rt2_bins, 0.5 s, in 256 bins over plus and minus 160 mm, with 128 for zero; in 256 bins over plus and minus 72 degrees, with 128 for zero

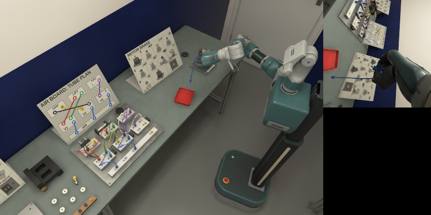R 522 -70 1165, 60 -43 -68, 62 78 5, 2, tips 18 34 107, 19 56 108, 6 45 62, -10 43 56, -22 42 51. Base. Camera 295 981 2100, 25 -56 -79, -91 -41 0

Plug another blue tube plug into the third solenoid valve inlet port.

0 124 184 128 120 126 136 255 128 128 128 128 128 128 128 128 128 128 128 128 128 128 128 128 128 128
